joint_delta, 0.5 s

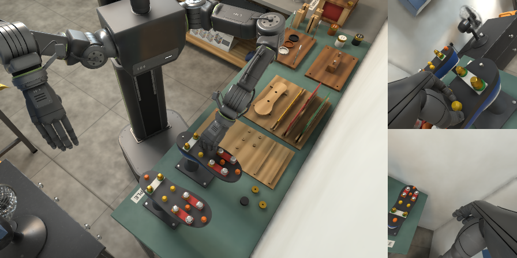R joints 6 122 24 101 -65 75 -158, 434 -368 476, 0 0 -100, 100 0 0, 81, tips 13 -10 103, 18 89 104, 3 90 105, -11 90 102, -24 88 86. L joints 102 29 -105 95 112 -45 -20, 512 -10 193, 0 0 -100, -21 98 0, 10, tips 12 -24 105, 13 -57 105, 6 -37 56, -8 -35 50, -18 -34 45. Torso joints 664. Base. Camera 891 -315 1015, -47 30 -83, 52 85 2

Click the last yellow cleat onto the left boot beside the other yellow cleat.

L507501506499505491501498t501498500i500503500m499500506r500501505l501501505 B500500500
